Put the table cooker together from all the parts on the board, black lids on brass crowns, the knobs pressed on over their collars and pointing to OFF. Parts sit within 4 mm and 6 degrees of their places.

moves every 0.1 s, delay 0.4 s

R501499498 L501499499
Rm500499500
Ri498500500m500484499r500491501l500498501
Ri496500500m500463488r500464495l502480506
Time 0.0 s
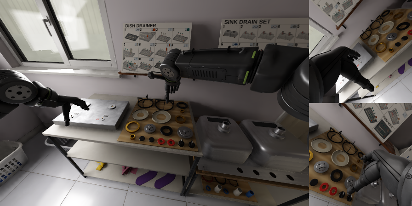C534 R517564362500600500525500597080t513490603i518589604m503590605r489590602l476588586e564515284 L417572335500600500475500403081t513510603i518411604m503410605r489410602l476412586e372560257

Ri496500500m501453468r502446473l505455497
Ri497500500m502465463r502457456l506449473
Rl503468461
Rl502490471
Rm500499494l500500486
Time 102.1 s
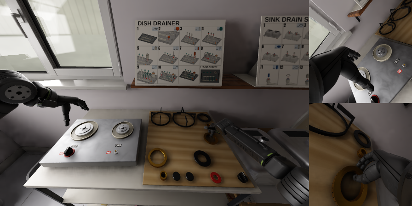C534 R596643367501600502538498592023t513521605i520557605m505557605r492534556l482533550e600585272 L417572335500600500475500403081t513510603i518411604m503410605r489410602l476412586e372559257

Ri500495500m500495500
Rt501512496i499495498m500496498
Rt504534482i496484492m499486491r500500498l500500498
Rt509548463i494476486m499477484
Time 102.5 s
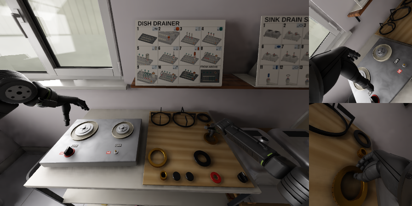C534 R596643367501600501538498592010t513527605i520550606m505550605r492534556l482533550e600585272 L417572335500600500475500403081t513510603i518411604m503410605r489410602l476412586e372559257

Rt511549456i495472483m500474482r500500497
Rt511548457i496471482l501500498
Rr500500498
Rm499475482r500500498l501500498
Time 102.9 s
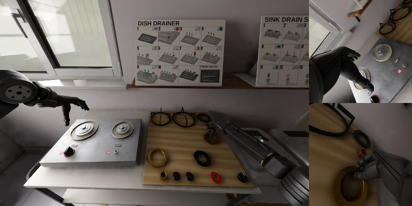C534 R596643367501600501538498592005t512530604i518548605m502548604r492534555l482533549e600585272 L417572335500600500475500403081t513510603i518411604m503410605r489410602l476412586e372559257

Rr500500498l500500498
hold
R500498499t507547458r500500498l500500498
R496491500500499500500
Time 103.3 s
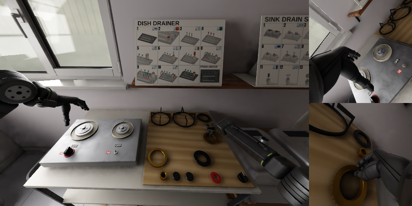C534 R596643367501600502538498593004t515531604i520548605m504547604r492534552l483533547e599585271 L417572335500600500475500403081t513510603i518411604m503410605r489410602l476412586e371559257

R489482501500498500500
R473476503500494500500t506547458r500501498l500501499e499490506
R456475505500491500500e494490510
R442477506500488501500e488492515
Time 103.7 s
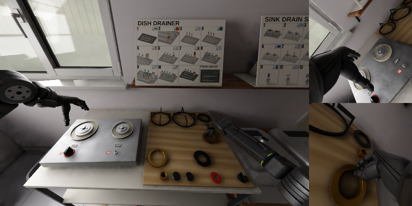C534 R596643367501600502538498593004t516531604i520549605m505547604r492534550l482533545e600585271 L417572335500600500475500403081t513510603i518411604m503410605r489410602l476412586e371559257

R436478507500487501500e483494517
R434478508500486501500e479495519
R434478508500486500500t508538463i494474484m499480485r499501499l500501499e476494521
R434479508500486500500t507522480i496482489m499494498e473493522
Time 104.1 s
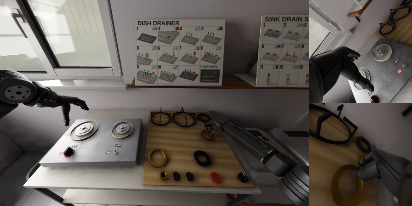C534 R586636369501600502531498595004t515531604i520548605m505547604r492535548l482534544e598582274 L417572335500600500475500403081t513510603i518411604m503410605r489410602l476412586e371559257

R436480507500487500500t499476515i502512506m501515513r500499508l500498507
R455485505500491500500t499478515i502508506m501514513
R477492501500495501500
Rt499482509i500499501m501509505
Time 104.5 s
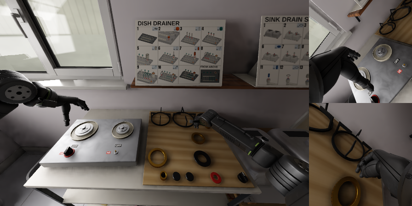C534 R563629372500600502515498599000t513559589i517535599m504528592r492535547l482535543e591580281 L417572335500600500475500403081t513510603i518411604m503410605r489410602l476412586e372560257

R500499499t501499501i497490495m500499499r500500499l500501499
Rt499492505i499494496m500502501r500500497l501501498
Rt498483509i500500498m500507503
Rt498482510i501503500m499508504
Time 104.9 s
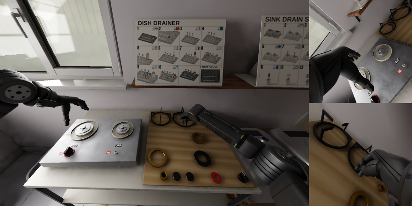C534 R549624374501600502505498600000t514555595i520544605m504533601r492534555l482532550e586579284 L417572335500600500475500403081t513510603i518411604m503410605r489410602l476412586e372559257

R506501497500499500500t497480510i502504501m499510504l500500499
R514503495500497500500t497474509i502509500m500516504r500500501l500500501
R526508493500494500500t497472506i502514501m499520503r500500502
R536514491500492500500t497473505i501515501m499520503
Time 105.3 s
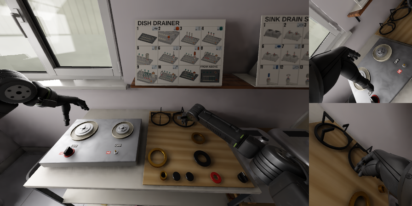C534 R549624374500600502505498600000t514555596i520542603m504534601r492534553l482533548e586579284 L417572335500600500475500403081t513510603i518411604m503410605r489410602l476412586e372559257

R541519489500491500500r500500502l500500501
R543521488500490500500t500492500i499504500m501505500
R537518490501491500500
R529515492501493500500t501499499i499500500
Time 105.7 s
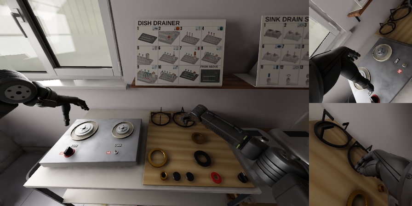C534 R554626373500600502500498600006t512532605i523552604m503550604r492534554l482533549e591580281 L417572335500600500475500403081t513510603i518411604m503410605r489410602l476412586e372559257

R518509495500496500500t501500499m501500500
R509505497500498500500i499499501
hold
Rt501501500i499499501m501499501
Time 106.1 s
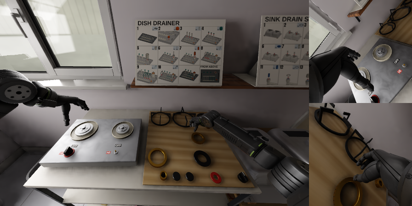C534 R567633370500600502489498599026t511520606i522559604m504558604r492534555l482533550e597583275 L417572335500600500475500403081t513510603i518411604m503410605r489410602l476412586e371559257

hold
hold
R500506498
R500517498
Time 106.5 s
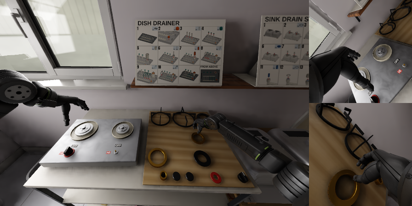C534 R571635369500600502487498599025t512520605i521558605m505558605r492534555l482533550e598583274 L417572335500600500475500403081t513510603i518411604m503410605r489410602l476412586e372559257

R501523498
R501522499
R501515499
hold
R500502498500500500500
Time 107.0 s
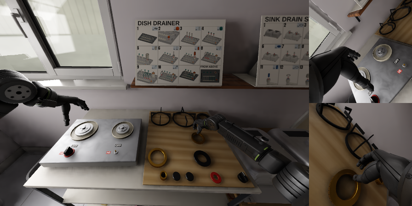C534 R571638369500600502487498599023t512521605i520557605m506557605r492534555l482533550e597585274 L417572335500600500475500403081t513510603i518411604m503410605r489410602l476412586e372559257

Rt500502500i500498500m500498500
Rt500506500i500494500m500495500
Rt501506500m500494500
Rt501507500i500494500m500494500
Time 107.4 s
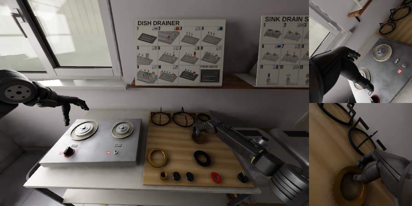C534 R571643369500600502487498599023t512521605i520557605m506557605r492534555l482533550e596587274 L417572335500600500475500403081t513510603i518411604m503410605r489410602l476412586e372559257

Rt501508499i500494500m500494500
Rt501509499i500494500m500496500
Rt501509499i499499499m500500499
Rt500509499
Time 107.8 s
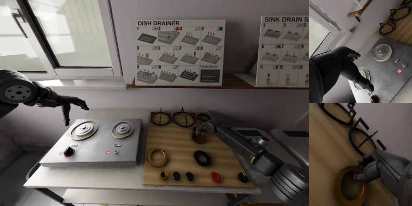C534 R571643369500600502487498599017t512523605i520553606m506553606r492534555l482533550e596587274 L417572335500600500475500403081t513510603i518411604m503410605r489410602l476412586e372559257

Rt502519493i498490497m499491496r500500499
R501501500t506539478i496478491m498480490r500500498l500500498
Rt511550457i493469482m497472481r500500497
Rt511550454i493470480m497473480
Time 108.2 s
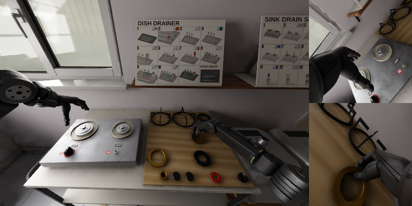C534 R571643369500600502487498599009t512527606i520549606m506550605r492534555l482533550e596587275 L417572335500600500475500403081t513510603i518411604m503410605r489410602l476412586e372559257

Rt511551453i493470480m497473480r500500498l501500498
Rr500500498
Ri492470481m497473481r500500498l501500498
Rr500500498l500500498
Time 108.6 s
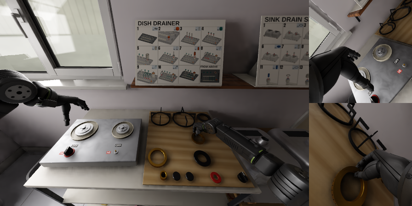C534 R571643369500600502487498599004t512530605i520547606m506547605r492534554l482533548e596587275 L417572335500600500475500403081t513510603i518411604m503410605r489410602l476412586e372559257

hold
R500493499i492471481r500500498l500500498e502494502
R500483499
R495473500
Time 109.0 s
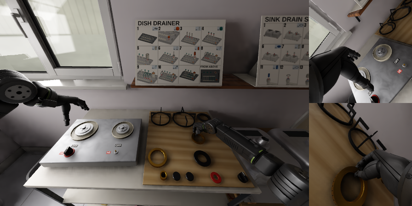C534 R571643369500600502487498599004t512530605i520546605m505547605r492534551l483533546e596587274 L417572335500600500475500403081t513510603i518411604m503410605r489410602l476412586e372559257

R488468501r499501499l500501499
R473468503
R457470506
R446472509
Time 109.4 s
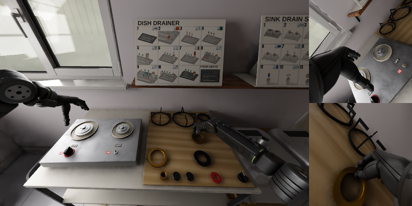C534 R570640369500600502487498599004t512529605i520546605m505547605r492533549l482533544e597584274 L417571335500600500475500403081t513510603i518411604m503410605r489410602l476412586e372559257

R441473510m497473480r500501499l500501500
R440473510e466487525
R440473509500499500500e464484525
R441474509
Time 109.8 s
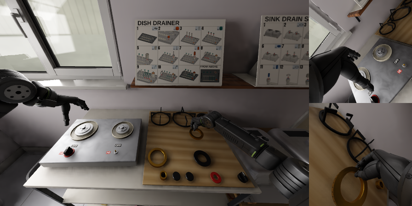C534 R560630371500600502487498599004t512529605i520546605m505547605r491534548l482534543e593581279 L417571335500600500475500403081t513510603i518411604m503410605r489410602l476412586e371559257

R443475509
R452480507
R464488505
R479495502
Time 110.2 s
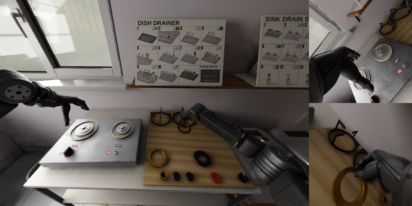C534 R540621375500600502486498599004t512529605i520546605m505547605r491535547l482535543e581577287 L417572335500600500475500403081t513510603i518411604m503410605r489410602l476412586e372559257

hold
hold
hold
hold
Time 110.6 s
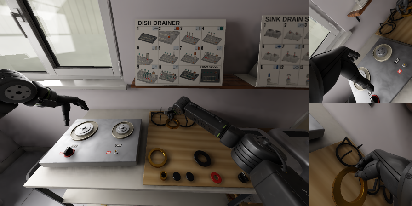C534 R524616378500600502486498599004t512529605i520546605m505547605r491535547l482535543e571574292 L417572335500600500475500403081t513510603i518411604m503410605r489410602l476412586e372559257

hold
B499503500
B497511500
B494522499
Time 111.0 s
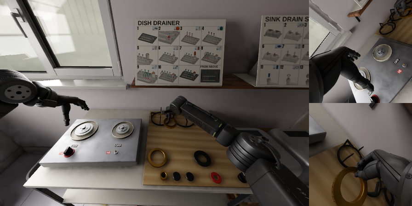C534 R522616378500600502486498599004t512529605i520546605m505547605r491535547l482535543e570574292 L417572335500600500475500403081t513510603i518411604m503410605r489410602l476412586e372559257

B491532499
B489541499
R497498499 B487548499
B485555498
B483559498
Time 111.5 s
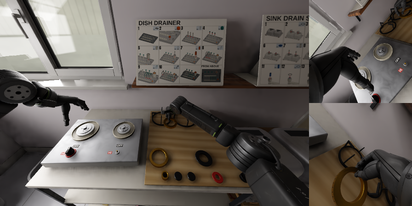C534 R522616378499600502486498599004t512529605i520545605m505547605r491535547l482535543e568574292 L416571335499600500475500403081t513510603i518411604m503410605r489410602l476412586e370559257

R500498498 B483562498
B483562498
B483561498
B484558498
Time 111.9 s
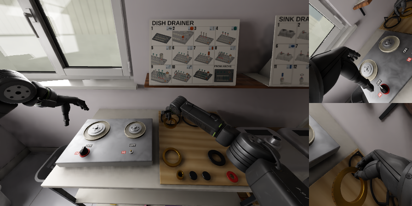C534 R522616378500600502486498599004t512529605i520546605m505547605r491535547l482535543e569574292 L417571335500600500475500403081t513510603i518411604m503410605r489410602l476412586e371559257

B485554499
B487548499
B489540499
B491531499
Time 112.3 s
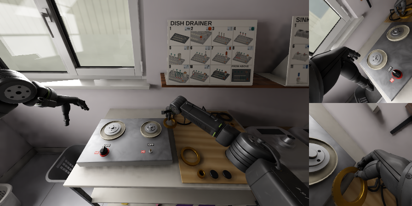C534 R523616378500600502486498599004t512529605i520546605m505547605r491535547l482535543e568574292 L417572335500600500475500403081t513510603i518411604m503410605r489410602l476412586e369559257

B494521499
B497510500
hold
hold
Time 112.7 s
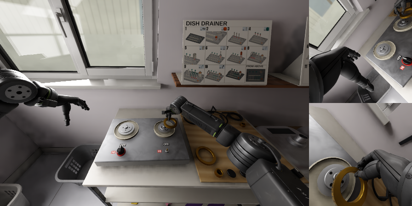C534 R523615378500600502486498599004t512529605i520546605m505547605r491535547l482535543e570574292 L418572335500600500475500403081t513510603i518411604m503410605r489410602l476412586e372559257

hold
hold
hold
hold
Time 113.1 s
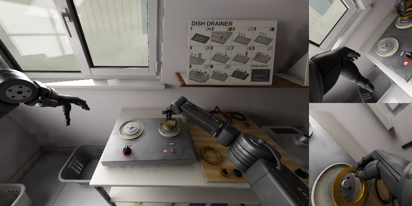C534 R523616378500600502486498599004t512529605i520546605m505547605r491535547l482535543e571574292 L418571335500600500475500403081t513510603i518411604m503410605r489410602l476412586e372559257

hold
hold
hold
Ri492472482m497473479r500501500
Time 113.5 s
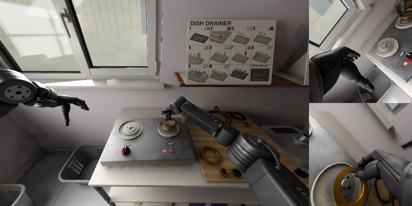C534 R522615378500600502486498599004t512529605i520546605m505547605r491535547l482535543e570574292 L417572335500600500475500403081t513510603i518411604m503410605r489410602l476412586e372559257

hold
hold
R498507500
R496516501
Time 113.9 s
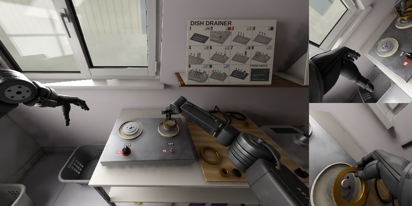C534 R522616378500600502486498599004t512529605i520546605m505547605r491535547l482535543e570574292 L417572335500600500475500403081t513510603i518411604m503410605r489410602l476412586e372559257

R495521501
R496519500
R498514499
R500511498
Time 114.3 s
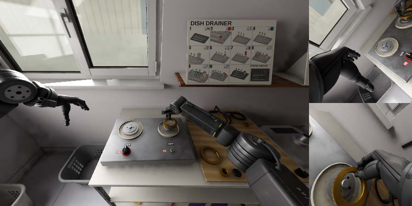C534 R522617378500600502486498599004t512529605i521545605m505547605r492536547l482535543e569575292 L417572335500600500475500403081t513510603i518411604m503410605r489410602l476412586e372559257

R501506498
R501503498501500501500t508545469i494478488m498478486
Rt502518494i498492497m499492496
R501501499t500499500i500501500m500500499
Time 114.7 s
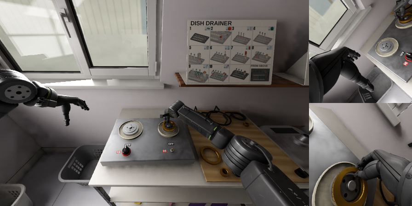C534 R521624379500600502486498599004t512529605i521545605m505547605r492536547l482535543e567578292 L417572335500600500475500403081t513510603i518411604m503410605r489410602l476412586e372559257

Rt500498500m500501500
Rt501498500i500501500m500501500
Rt501498500i500502500m500501500
Rt501494499i500505499m500505499r500499501l500499501
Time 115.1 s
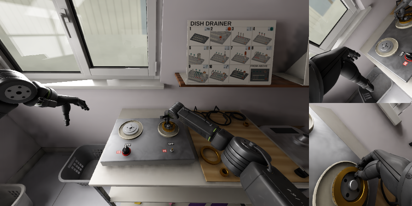C534 R520624379499600503486497599005t511529605i521547606m505548605r492536547l482535543e567578292 L417572335500600500475500403081t513510603i518411604m503410605r489410602l476412586e372559257

Rt501490499i500510498m500510499r500499504l500500502
Rt502490500i499507500r500499503l500498504
R501501498m500503500r500498503l500499502
Rm500499501r500499504l501498503
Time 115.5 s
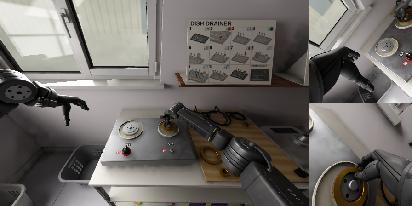C534 R521624379499600503486497599010t511527605i521549606m505550606r492536547l482535543e567578292 L417572335500600500475500403081t513510603i518411604m503410605r489410602l476412586e372559257

Rl501499503
Rr500501503
Rt500497501r500500502
Rt500498501l500500501
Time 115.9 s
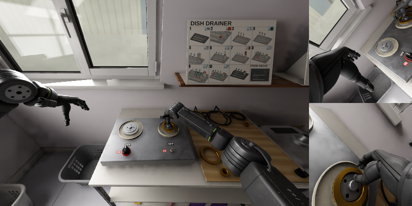C534 R521624379499600503486497599024t513521604i520557606m505558605r492534551l481534546e567578292 L417572335500600500475500403081t513510603i518411604m503410605r489410602l476412586e372559257

R501500498
hold
Rt500498501
hold
Rt500499501
Rt500499500
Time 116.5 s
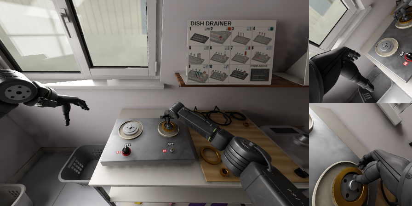C534 R520624379499600503486497599023t513521605i520557606m505557606r492534555l482532550e567578292 L417572335500600500475500403081t513510603i518411604m503410605r489410602l476412586e372559257

hold
R502500498
R504491498t499499500
R508483496
R523484492500501500500t499500500
R539492486t500499500i500502500m500502500
R554502482499502500500t500497500i500504500m500504500e546502482
R561506479
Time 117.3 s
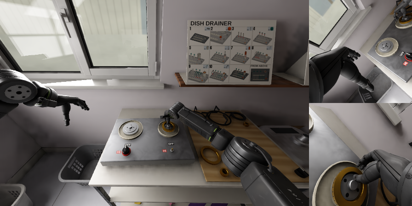C534 R521624379499600502486497599023t513521605i520557606m505557606r492534555l482532550e568578292 L417572335500600500475500403081t513510603i518411604m503410605r489410602l476412586e372559257

R563507479499502500500
R562508479
R562508479499502500500
R562508479499502499500
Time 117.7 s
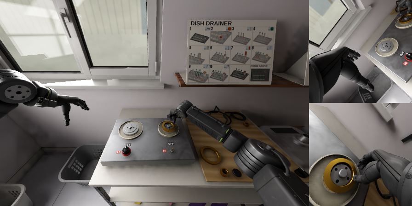C534 R534621374499600502487497599028t512519605i520559606m505560606r492534555l482532550e583578286 L417572335500600500475500403081t513510603i518411604m503410605r489410602l476412586e372559257

R563507479e535498471
R563507479499502500500e533496470
R563508479499502500500
R562508479499502500500
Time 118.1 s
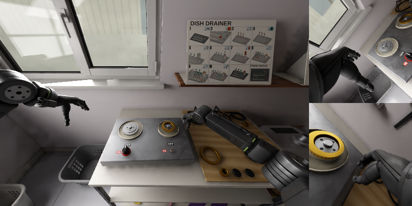C534 R555624367499600502489498599030t512518605i520561606m505561606r492534555l482532550e597580276 L417572335500600500475500403081t513510603i518411604m503410605r489410602l476412586e372559257

R562508479
R563507479499502500500
R563507479
R562507479499502500500
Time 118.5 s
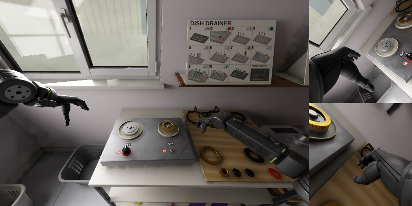C534 R577626360500600501492499600030t512518605i520561606m505561606r492534555l482532550e608579265 L417571335500600500475500403081t513510603i518411604m503410605r489410602l476412586e372559257

R562508479500502499500
R562508479500502499500e512494481
R563508479500502499500e509496483
R562507479499502500500e506498487
